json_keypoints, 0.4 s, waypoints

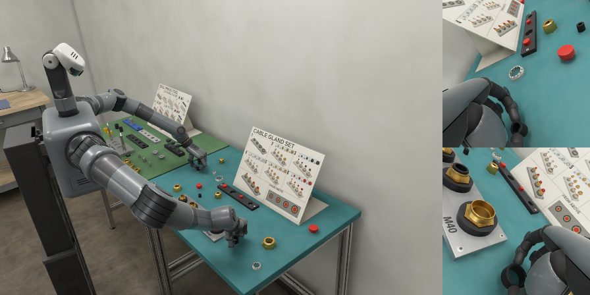R 493 -273 21, 0 0 -100, 75 66 0, 16, tips 17 22 107, 26 67 109, 6 44 71, -13 41 63. L 582 315 20, 1 0 -100, -65 76 0, 7, tips 17 -29 107, 25 -60 109, 6 -44 71, -13 -40 63. Base. Camera 68 -1247 959, 34 82 -45, 90 -42 -9
{"right": {"points": [493.2, -272.5, 140.6, 479.7, -284.5, 20.6, 507.1, -260.5, 20.6], "thumb": [17.1, 22.4, 107.0], "index": [25.8, 66.8, 108.6], "middle": [5.6, 43.8, 70.7], "ring": [-13.2, 40.6, 62.9]}, "left": {"points": [580.8, 314.3, 139.7, 572.8, 324.9, 19.6, 590.2, 304.6, 19.7], "thumb": [17.1, -28.7, 107.4], "index": [25.1, -59.9, 108.7], "middle": [5.6, -44.0, 71.0], "ring": [-13.2, -40.3, 63.3]}, "base": [0.0, 0.0, 0.000]}

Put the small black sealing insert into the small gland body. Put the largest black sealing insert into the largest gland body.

{"right": {"points": [487.4, -249.5, 174.9, 475.4, -261.4, 54.9, 500.3, -237.6, 55.0], "thumb": [17.1, 22.9, 107.0], "index": [25.8, 64.8, 108.6], "middle": [5.6, 43.8, 70.5], "ring": [-13.2, 40.6, 63.1]}, "left": {"points": [557.0, 265.2, 175.6, 550.1, 275.5, 55.6, 565.0, 255.9, 55.6], "thumb": [17.3, -29.3, 107.4], "index": [25.2, -59.0, 108.6], "middle": [5.6, -43.9, 71.4], "ring": [-13.1, -40.3, 63.9]}}
